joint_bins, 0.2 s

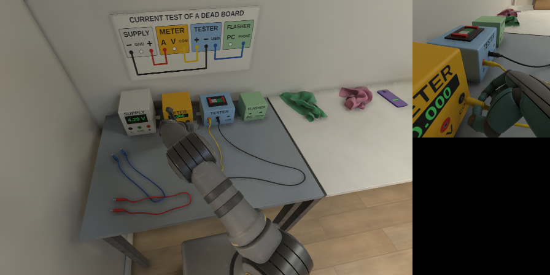R joints -35 62 -21 71 136 -38 -11, 664 106 41, 69 13 -71, 1 -99 -17, 3, tips 15 27 90, 16 47 91, 6 38 52. Torso joints 537. Base. Camera 16 145 706, 64 -12 -75, -18 -98 0

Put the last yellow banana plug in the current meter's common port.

119 130 118 136 120 137 148 0 128 128 128 128 129 128 128 128 128 128 128 128 128
